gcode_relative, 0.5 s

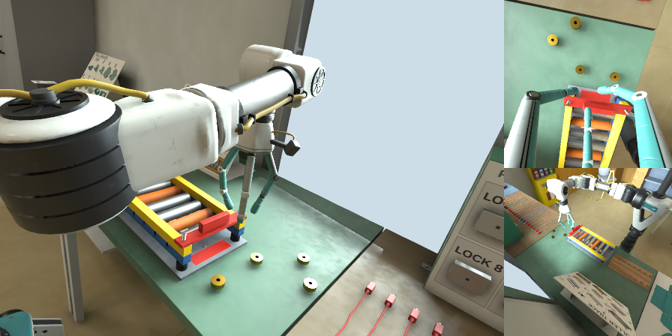R 546 -417 131, 0 1 -100, -98 18 0, 46, tips 0 -29 200, 26 14 199, -26 14 199. Base. Camera 195 -814 453, 62 68 -38, 77 -61 16

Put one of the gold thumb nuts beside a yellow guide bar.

G91 G1 X28.5 Y-23.5 Z-39.7 A-0.3 B-0.1 C36.5 S46.0
